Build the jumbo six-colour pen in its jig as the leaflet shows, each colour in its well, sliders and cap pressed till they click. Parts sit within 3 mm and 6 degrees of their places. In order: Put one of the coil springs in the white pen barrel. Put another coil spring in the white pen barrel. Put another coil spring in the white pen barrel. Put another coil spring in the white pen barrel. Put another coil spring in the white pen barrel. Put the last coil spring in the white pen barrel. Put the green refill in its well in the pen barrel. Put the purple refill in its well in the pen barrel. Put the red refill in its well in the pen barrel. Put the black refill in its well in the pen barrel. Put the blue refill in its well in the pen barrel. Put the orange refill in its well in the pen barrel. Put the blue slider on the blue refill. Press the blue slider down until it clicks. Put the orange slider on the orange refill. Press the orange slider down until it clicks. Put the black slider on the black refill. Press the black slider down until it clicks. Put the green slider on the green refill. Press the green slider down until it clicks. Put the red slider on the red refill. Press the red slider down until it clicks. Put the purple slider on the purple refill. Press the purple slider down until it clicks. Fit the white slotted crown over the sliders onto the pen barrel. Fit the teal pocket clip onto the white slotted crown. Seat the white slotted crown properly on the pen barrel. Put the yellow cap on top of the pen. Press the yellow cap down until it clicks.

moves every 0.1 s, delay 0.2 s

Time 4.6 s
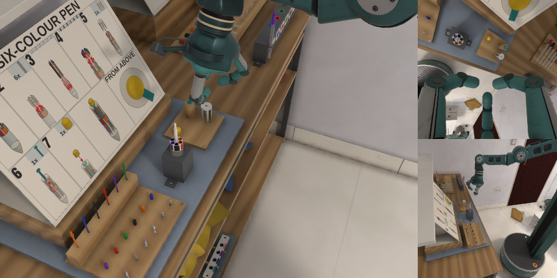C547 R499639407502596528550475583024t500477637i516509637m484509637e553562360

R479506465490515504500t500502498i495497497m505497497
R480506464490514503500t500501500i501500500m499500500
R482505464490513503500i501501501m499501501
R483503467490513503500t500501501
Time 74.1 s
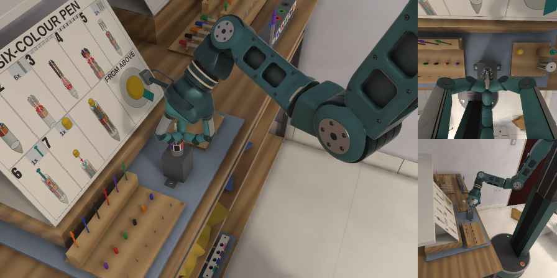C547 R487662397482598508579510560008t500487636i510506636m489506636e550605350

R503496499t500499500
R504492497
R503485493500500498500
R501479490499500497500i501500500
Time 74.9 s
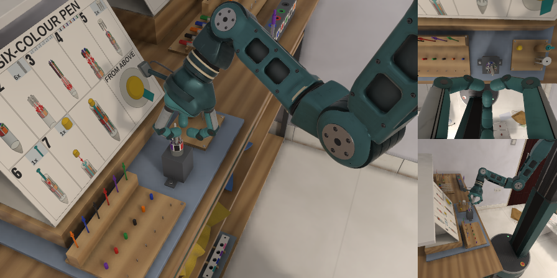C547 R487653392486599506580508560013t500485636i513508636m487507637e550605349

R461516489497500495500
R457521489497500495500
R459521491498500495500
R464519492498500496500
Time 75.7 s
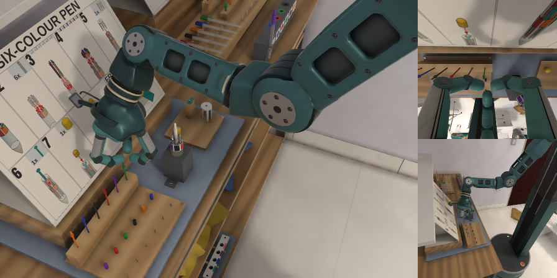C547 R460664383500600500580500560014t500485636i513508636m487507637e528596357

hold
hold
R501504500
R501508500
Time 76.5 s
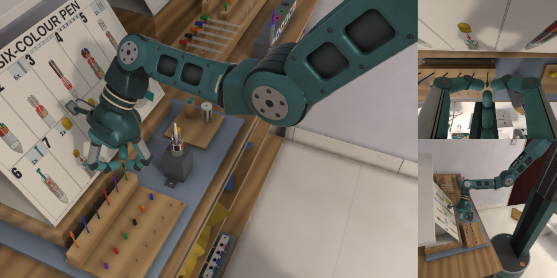C547 R458668383500600500580500560014t500485636i513508636m487507637e526595357

hold
Rt500503500i498499500m503498500
Rt500505500i496498500m505497500
hold
Rt500504500i496498500m505497500
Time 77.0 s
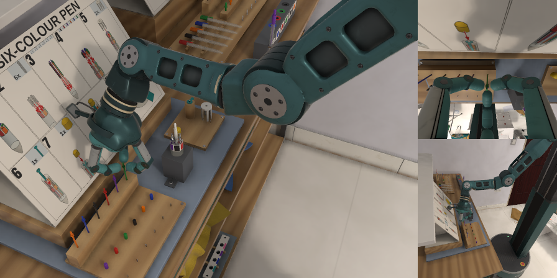C547 R458669383500600500580500560013t500486636i513508636m487507637e526595358

Rt500504500i496498500m505497500
Rt500504500i496498500
Rt500502500i498499500m501499499
Rt500503497i495497496m505497495
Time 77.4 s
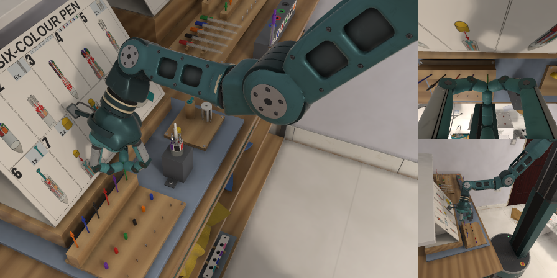C547 R458669383500600500580500560001t500491637i509505637m493504637e526595358

Rt500506494i491495491m509495491
Rt500508492i488493488m513493488
Rt500508493i488493489
hold
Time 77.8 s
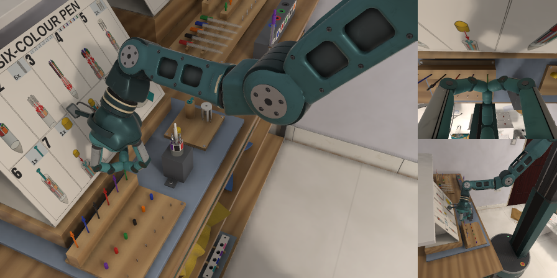C547 R458669383500600500580500560001t500492636i509505637m493504637e526595358

Rt500508494
hold
R500499500
R500494500
R500488500
R500480501
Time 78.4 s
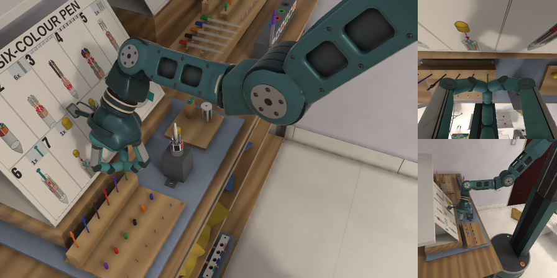C547 R458668383500600500580500559001t500492636i509505637m493504637e526595357

R502474502
R509475508
R518479515500500499500
R527480523
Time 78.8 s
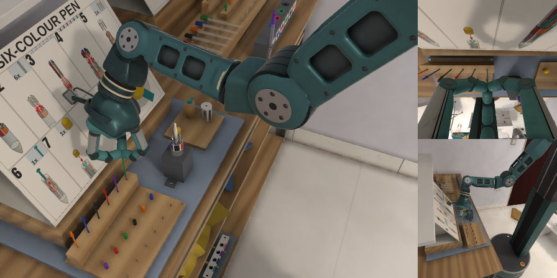C547 R459660384499600500580500560001t500492636i509505637m493504637e527596357

R532479529
R535479531
R535480531500500499500
R532482528
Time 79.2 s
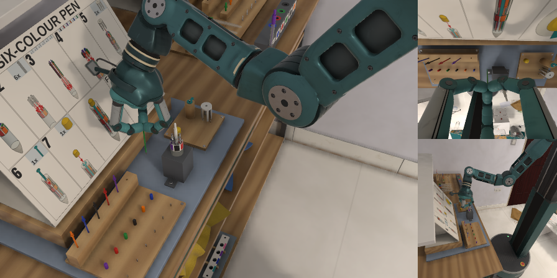C547 R471651394500600500580500560000t500492636i509505637m493504637e533597359

R527484524
R520488517
R512493511
R505497505501500499500
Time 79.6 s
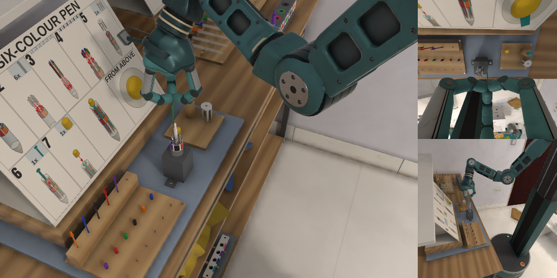C547 R484643406500600500580500559000t500492636i509505637m493504637e538597365

hold
hold
hold
hold
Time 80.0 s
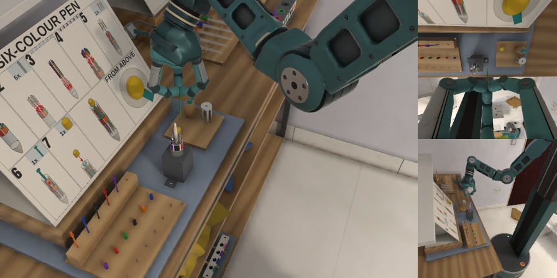C547 R486642408501600501580499560000t500492636i509505637m493504637e538597366

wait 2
R499500497
R498500492
R496501486
R495501483
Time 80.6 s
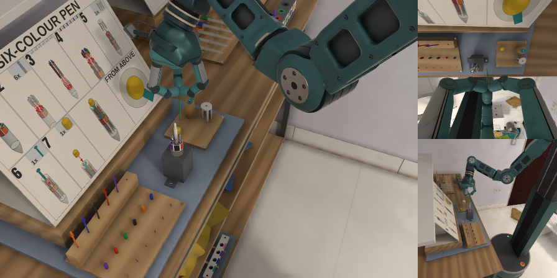C547 R486642407501600501580499559000t500492636i509505637m493504637e538597366

R496501486
R498501490
R499503495
R499506499
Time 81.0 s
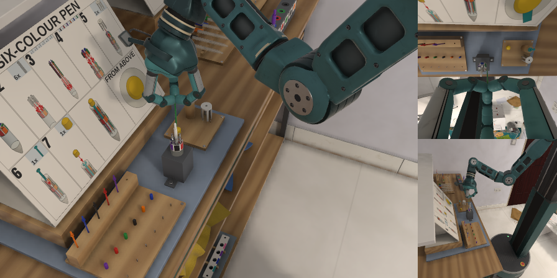C547 R484642401501600501580498560000t500492636i509505637m493504637e539599362

R500509500
R501511500
R501512500
R500511500
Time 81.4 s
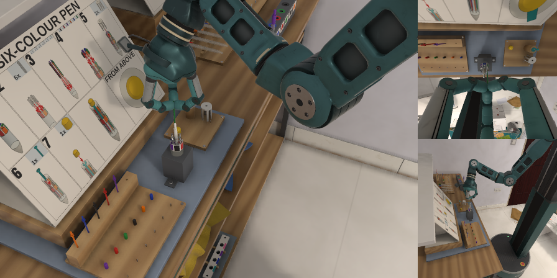C547 R484645400501600501580499559000t500492636i509505637m493504637e539599361

hold
R500502500
Ri487493488m513494489
hold
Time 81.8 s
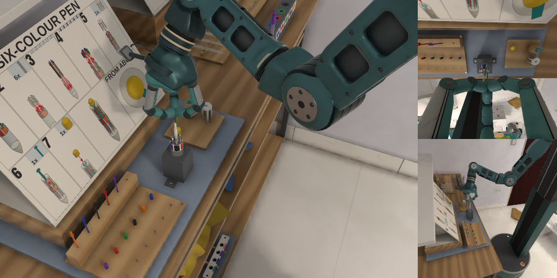C547 R484649400501600501580499559000t500492636i509505637m493504637e540600360

hold
R500504500
R499508500
R499510501
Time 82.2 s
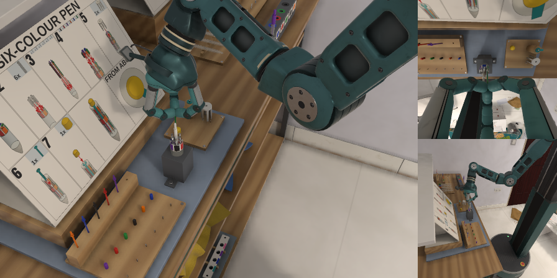C547 R484649400501600501580499560000t500492636i509505637m493504637e540600360

R498509503
R498511503
R499513502
R500513500
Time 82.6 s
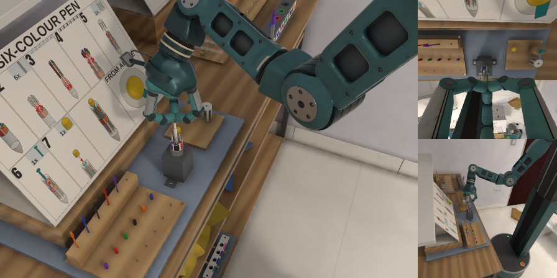C547 R483653401501600501580499560001t500492636i509505637m493504637e540599361

R500510500
hold
hold
hold
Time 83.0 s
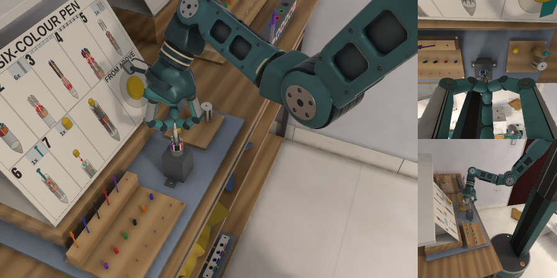C547 R483658401501600501580499559001t500492636i509505637m493504637e540599361

hold
R500500500
hold
hold
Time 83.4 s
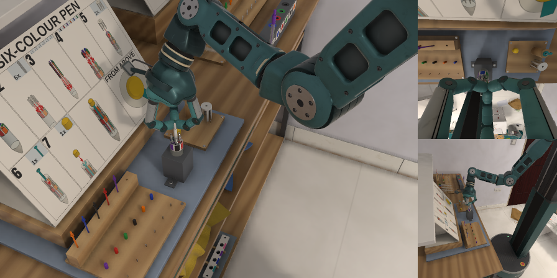C547 R483658401501600501580499559001t500492636i509505637m493504637e540599361

hold
hold
Rm513494490
hold
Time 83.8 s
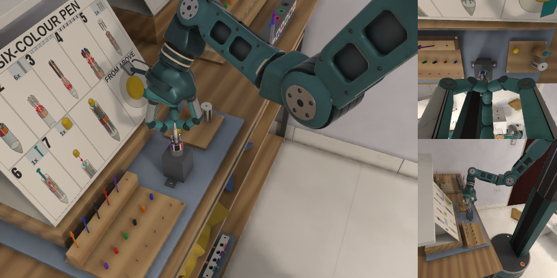C547 R483658401501600501580499560001t500492636i509505637m493504637e540599361

Rt500507495i489494490m511495491
Rt500503498i495497496m505498497
Rt500499500i501500500m499500500
hold
Rt500498500i502501500m498501500
Rt500497500i503501500m497502500
Rt500495500i504502500m495503500
Rm495503500
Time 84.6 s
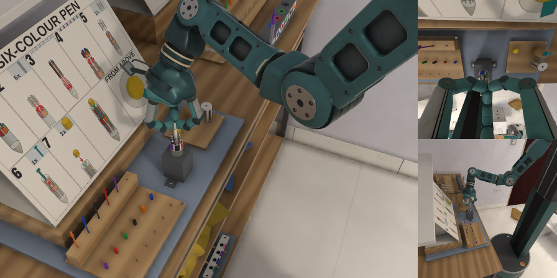C547 R483658401501600501580499560004t500490636i510506637m492505637e540599361

hold
hold
Rt500499500
R498497502
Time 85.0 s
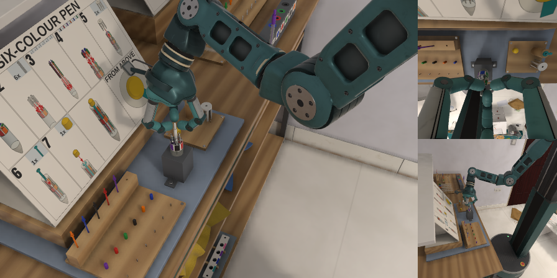C547 R483658401501600501580499559013t500486636i513508637m487507637e540599361

R495493505
R490488507
R485485506
R481489498499500500500
R478495488
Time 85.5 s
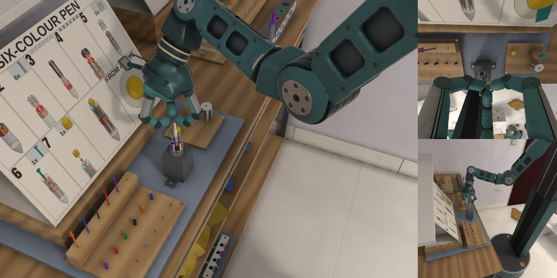C547 R480654403501600501580499560014t500485636i513508637m487507637e536597363

R475505477
R473512468500500501500
R472517464
R472519463
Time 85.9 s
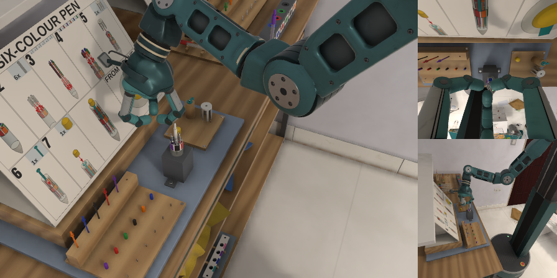C547 R472653398501600500580499560014t500485636i513508637m487507637e533596362

R474519465
R477517469
R482512477
R489507486
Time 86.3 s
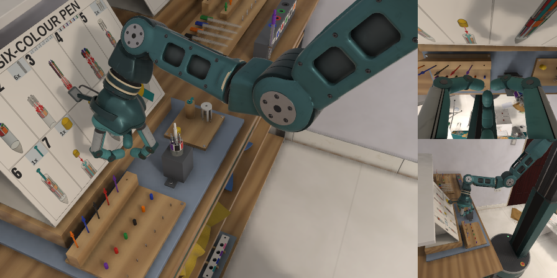C547 R460661382501600500580499559014t500485636i513508637m487507637e528597356

R495503493
hold
hold
hold
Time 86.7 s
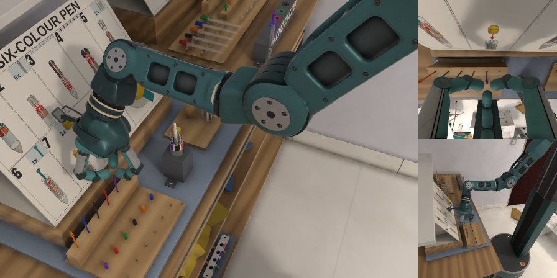C547 R455665375500600500580499559014t500485636i513508637m487507637e526596354

R500504500
R500509500
R500510500
R500509500
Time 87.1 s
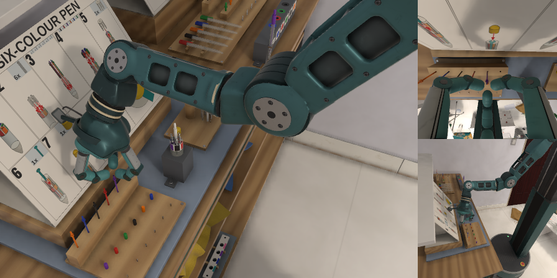C547 R455665375500600500580500560014t500485636i513508637m487507637e526596354

R500506500
hold
hold
Rt500503501i497498500m503498500
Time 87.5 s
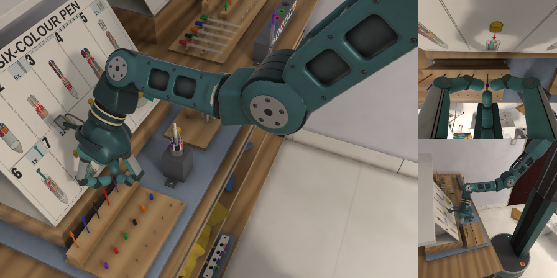C547 R455669375500600500580500559014t500485636i513508637m487507637e525595354

Rt500505501i495497500m505497500
Rt500505500
Rt500505499i495497499m505497499
Rt500505499i495497499m505497499
Rt500505500i495497500
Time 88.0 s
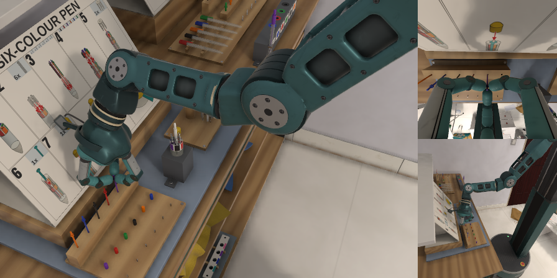C547 R455669375500600500580500560004t500490637i509505637m491505637e525595354

Rt500501499i498499498m502499498
Rt500504495i493496493m507496493
Rt500507493i489494489m511493489
Rt500508493i488493489m512493489
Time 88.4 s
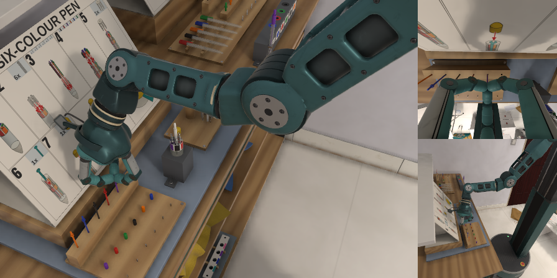C547 R455669375500600500580500560000t500492638i507504638m493504638e525595354

hold
hold
hold
hold
R500499500
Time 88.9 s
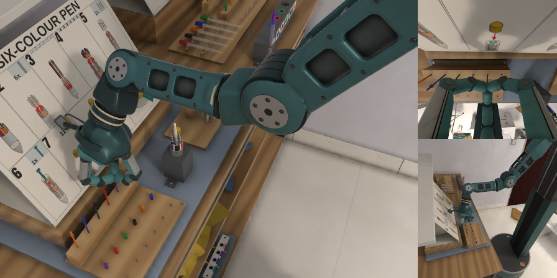C547 R455669375500600500580500560001t500492636i508504637m493504637e525595354

R500494500
R500488500
R501479500
R503473501
R512472507
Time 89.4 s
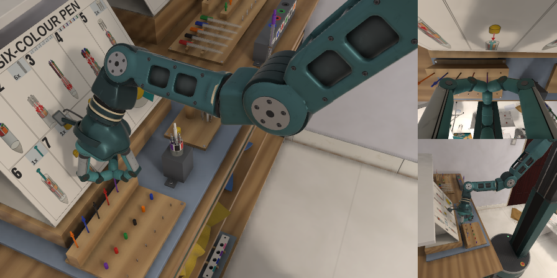C547 R455666375500600500580500560001t500492636i508504637m493504637e525596354

R522474514
R532475520
R536474523
R535475522500500499500
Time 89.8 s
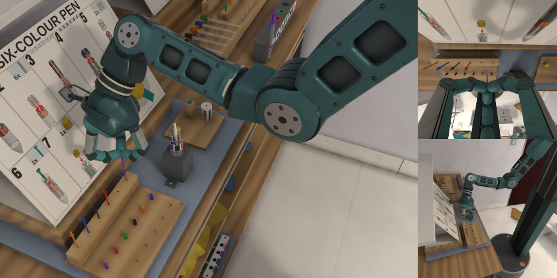C547 R463652380500600500580500559001t500492636i508504637m493504637e532599354

R531478519
R522484514
R514491508
R506496503
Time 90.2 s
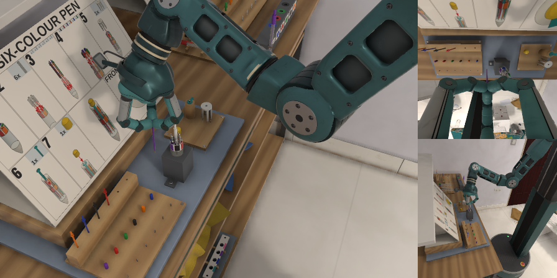C547 R476643388500600500580500559001t500492636i508504637m493504637e537600355

R502499501
hold
R499500500501500499500
R499500500
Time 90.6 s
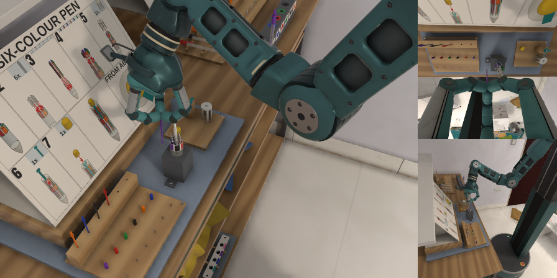C547 R478642390500600500580499559001t500492636i508504637m493504637e539601356

R500500500500500500500
hold
hold
hold
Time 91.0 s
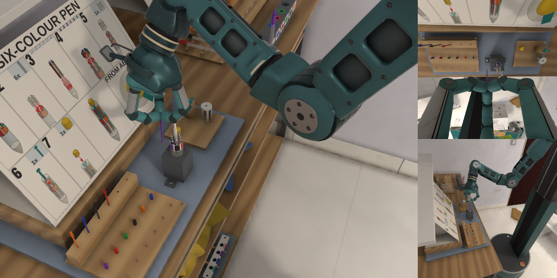C547 R478642390501600501580499559001t500492636i508504637m493504637e538600356

R501500503
R503500506
R507501512
R509501515
R508501513
